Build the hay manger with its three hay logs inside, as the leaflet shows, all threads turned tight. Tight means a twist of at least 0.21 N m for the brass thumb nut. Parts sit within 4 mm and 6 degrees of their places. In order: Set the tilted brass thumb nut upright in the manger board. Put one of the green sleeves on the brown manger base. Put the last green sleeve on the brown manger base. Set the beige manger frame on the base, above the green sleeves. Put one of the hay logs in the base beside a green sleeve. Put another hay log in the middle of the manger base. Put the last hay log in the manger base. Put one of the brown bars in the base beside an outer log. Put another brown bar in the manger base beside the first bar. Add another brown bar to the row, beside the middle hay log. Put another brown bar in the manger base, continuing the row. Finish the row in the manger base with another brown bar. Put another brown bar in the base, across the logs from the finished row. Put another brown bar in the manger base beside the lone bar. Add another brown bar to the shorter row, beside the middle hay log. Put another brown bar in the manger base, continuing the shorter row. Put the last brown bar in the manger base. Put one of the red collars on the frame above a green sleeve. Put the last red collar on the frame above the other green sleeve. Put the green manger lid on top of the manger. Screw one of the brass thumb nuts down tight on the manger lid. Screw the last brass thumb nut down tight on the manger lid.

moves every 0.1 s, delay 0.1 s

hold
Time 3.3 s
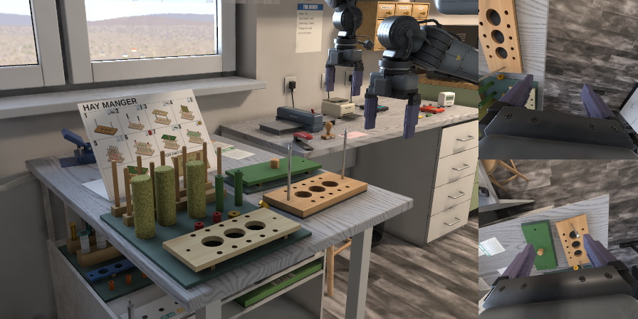C518 R581555592500600500558500419094e562471660 L586562495500600500559500419094e671536508

hold
Le501500494
Le501500490
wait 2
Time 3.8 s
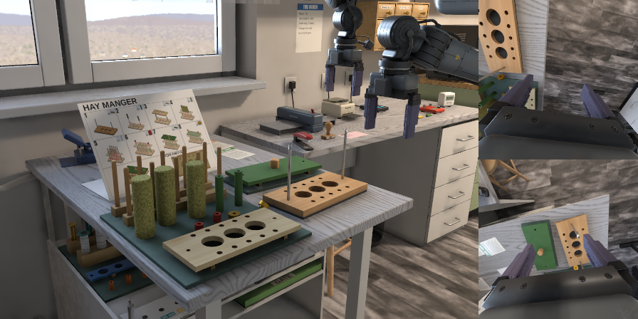C518 R581555592500600500558500419094e562471660 L586562495500600500559500419094e671536506

hold
hold
hold
B500500499
B500501495
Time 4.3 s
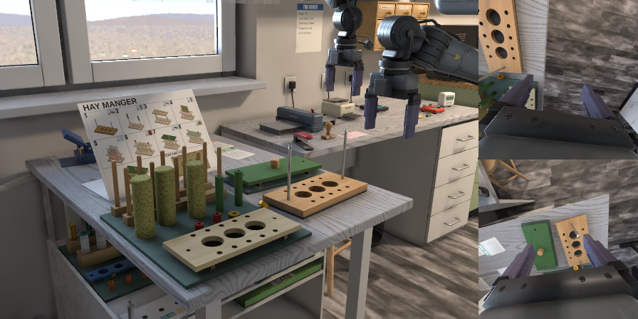C518 R581555592500600500558500419094e562471660 L586562495500600500559500419094e671536505

B500502489
B500503482
B501504475
B501505468
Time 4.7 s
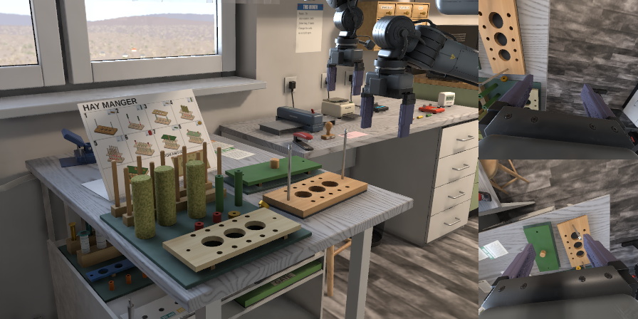C518 R582555594500600500556500417094e566471663 L584562498500600500556500417094e669536505

B501506462
B501507457
B501508451
B502508445
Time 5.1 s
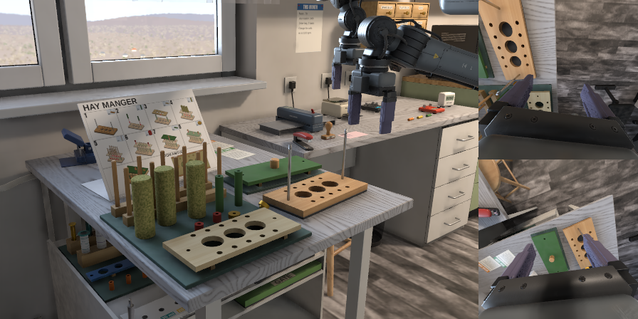C518 R587555604500600500544500410094e578471672 L577562508500600500545500410094e663536504

B502509440
B502510436
B502511432
B502511428
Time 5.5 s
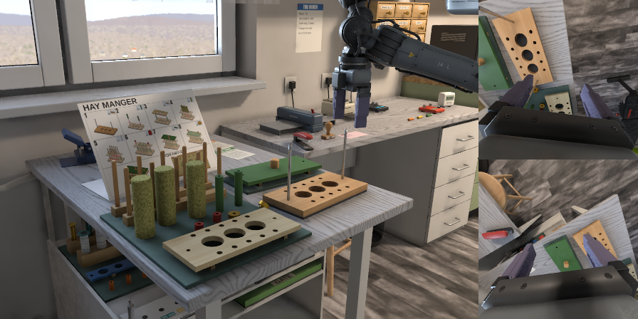C518 R597555616500600500527500404094e600471684 L569562523500600500527500404094e653536503

B502512425
B502512423
B502512421
B503513419
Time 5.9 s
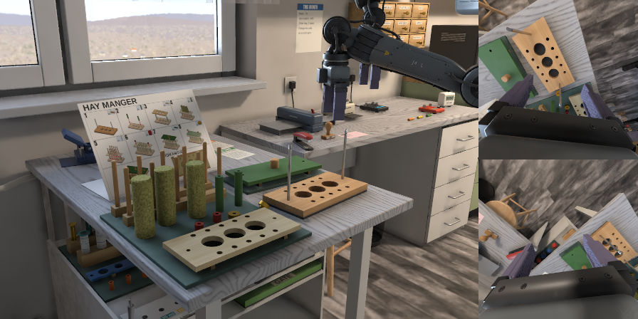C518 R612555628500600500504500400094e631471694 L563562545500600500504500400094e641536505

B503513417
B503513416
B502513417
B502513418
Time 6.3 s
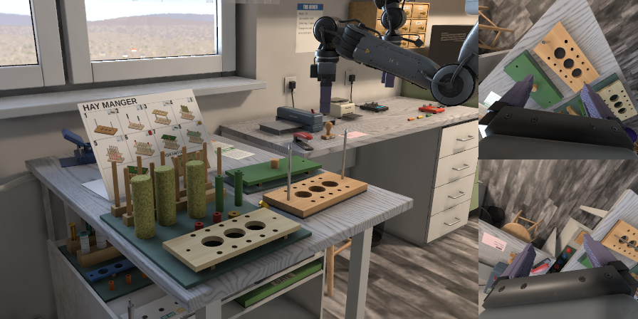C518 R632555637500600500478500402094e666471696 L563562569500600500478500402094e628536511

B503513419
B503513420
B502512422
B502511425
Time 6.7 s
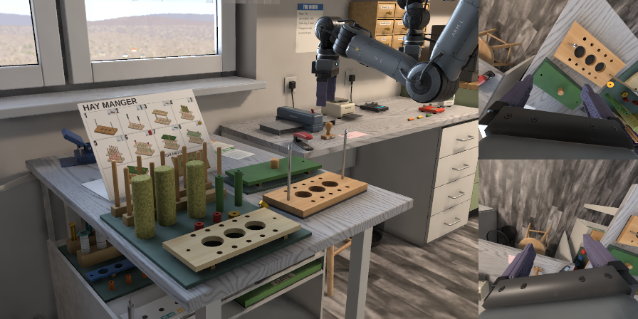C518 R652554640500600500455500411094e700471689 L568562591500600500455500411094e617536519

B502511428
B502511432
B502510436
B502509441
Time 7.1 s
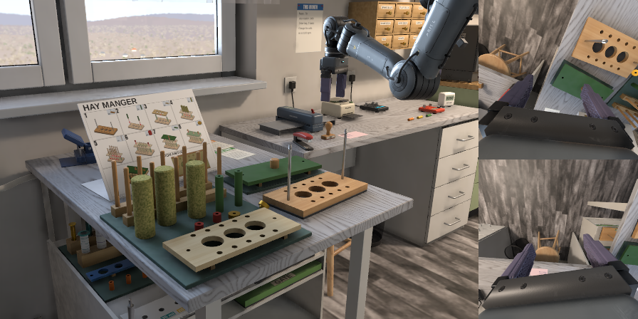C518 R670555639500600500436500423094e728471676 L578562609500600500436500423094e610536528

B502509446
B501508451
B501507456
B501506463
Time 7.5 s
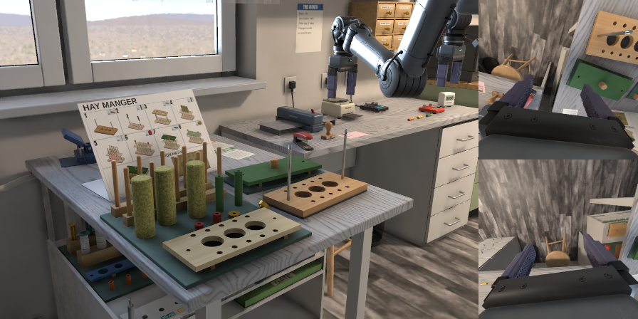C518 R683555635500600500425500434094e747471662 L587562621500600500425500434094e606536537

B501505469
B500504475
B500503482
B500502489
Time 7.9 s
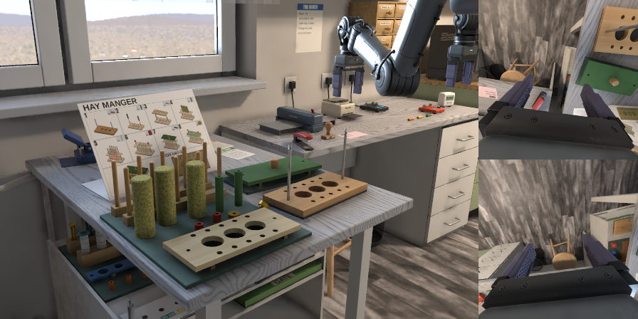C518 R690555633500600500419500441094e757471652 L593562627500600500419500441094e604536542

B500500495
hold
hold
hold
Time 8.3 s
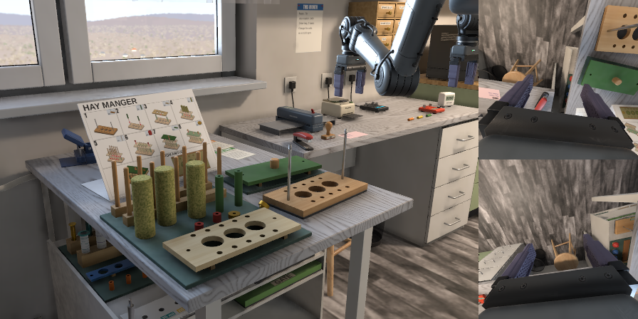C518 R691555632500600500418500442094e759471650 L595562628500600500418500442094e604536543

hold
hold
hold
L498500501
L494500502501502502500
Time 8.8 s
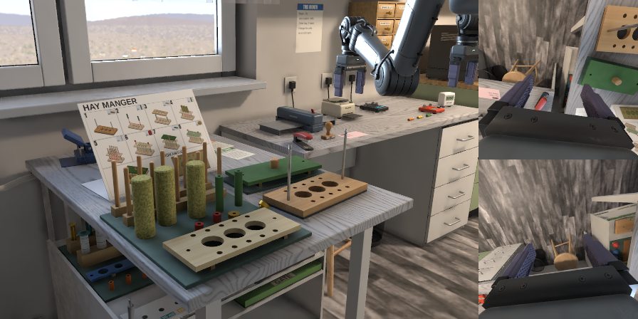C518 R691555632500600500418500442094e759471650 L595562628500600500418500442094e604536543

L488499505503505505500
L481498508504507508500
L475497510505511510500
L471494512505518513500
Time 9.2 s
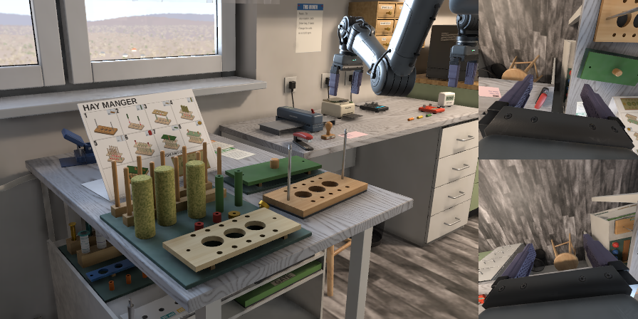C518 R691555632500600500418500442094e759471650 L591562629495600503416497446094e600536543

L468491514505524516500
L465489516504529519500e466494493
L463486516503533522500
L462483516501537525500
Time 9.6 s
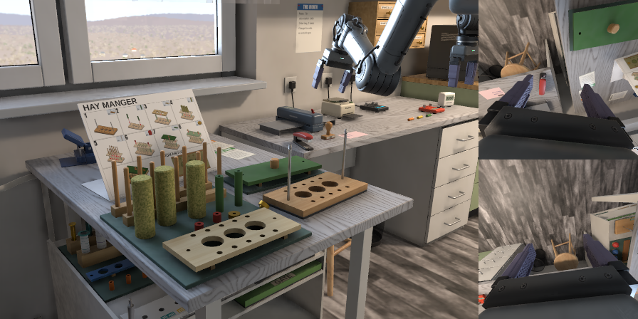C518 R691555632500600500418500442094e759471650 L576558636474595517405477479094e589534541

L463482516498540527500
L465482515495543529500
L467483513491545530500
L469485508488545532500e458478482
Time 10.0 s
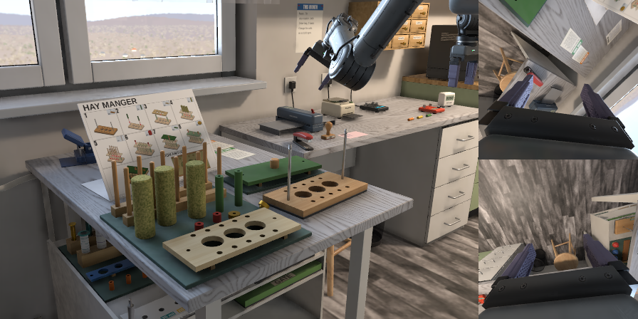C518 R691555632500600500418500442094e759471650 L560550644454580538427441535094e570528537

L471487503485546533500e458475478
L473493496481547534500e459470476
L473497489478547534500e461466474
L473503481475545532500e464464472
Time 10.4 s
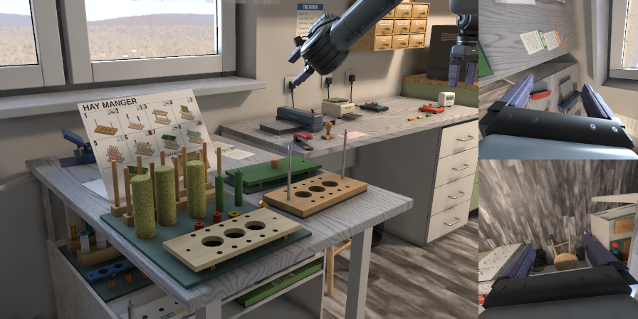C518 R691554632500600500418500442094e759471650 L547545645451566557503436577094e551516528

L473508471473544530500e468463470
L472512462472543528500
L471515452471541526500
L471516443470539522500
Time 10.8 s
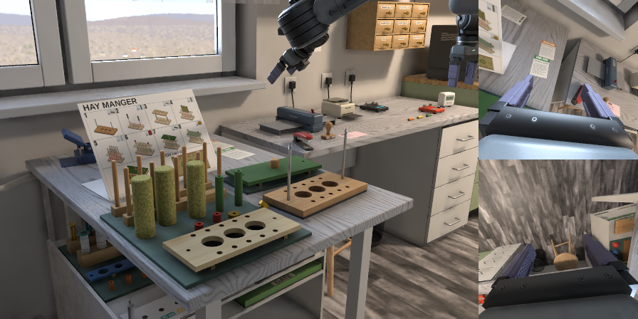C518 R691555632500600500418500442094e759471650 L534548633460568561575486564094e537500515

L472516434470537518500e486460463
L474514428470535514500e490461463
L476511424472533509500e495463463
L482508422474530505500e500468464
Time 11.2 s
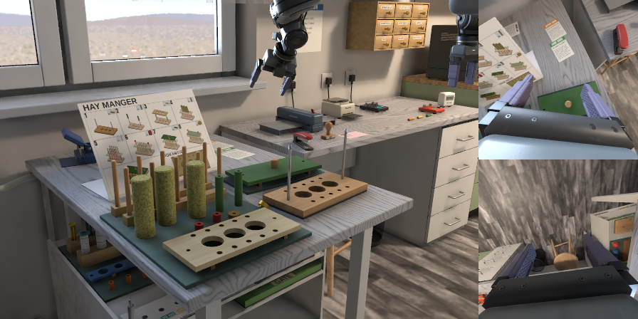C518 R691555632500600500418500442094e759471650 L521554605469582548595531508094e530483498

L486506421476527502500e503471466
L492504424478524499500e505474468
L497501428481521497500e508479469
L501499434484519495500e509482473
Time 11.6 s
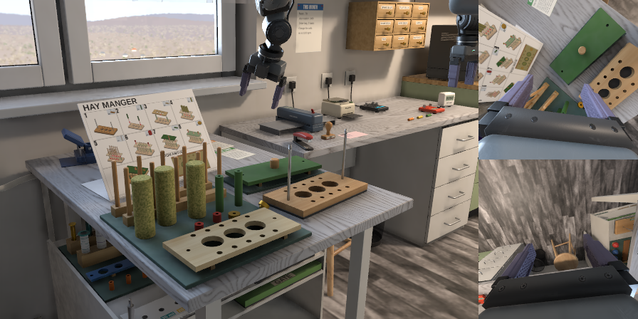C518 R691555632500600500418500442094e759471650 L515557571481595526586529458094e531469482

L504500441486516494500e509485477
L505500449489514495500
L507500457491512495500
L507499465493509495500
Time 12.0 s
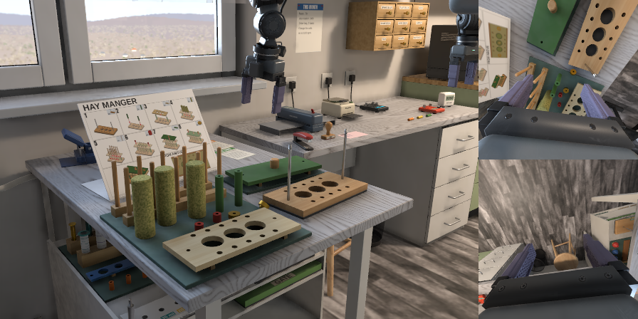C518 R691555632500600500418500442094e759471650 L516557544493599509573512433094e535462471

L506499473495507496500
L504500481496505497500
L503500488497503498500
hold
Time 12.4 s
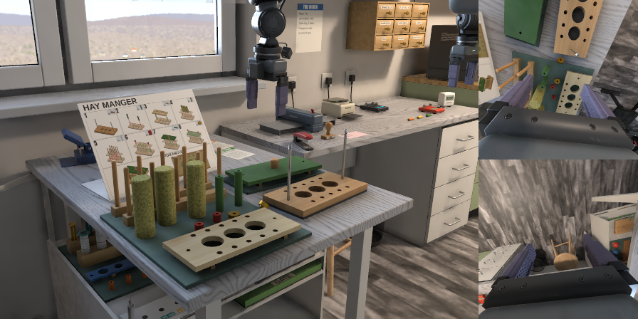C518 R691555632500600500418500442094e759471650 L518557531499600501565501424094e538460466

hold
L500500500
hold
hold
L500510500500500500460
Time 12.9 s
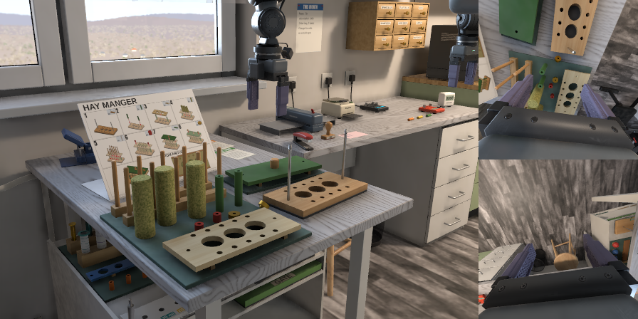C518 R691555632500600500418500442094e759471650 L518557530500600500564500423094e538459466

L500523501500500500460
L501536501499500501460
L501545501499500502500
L501550501499500502462
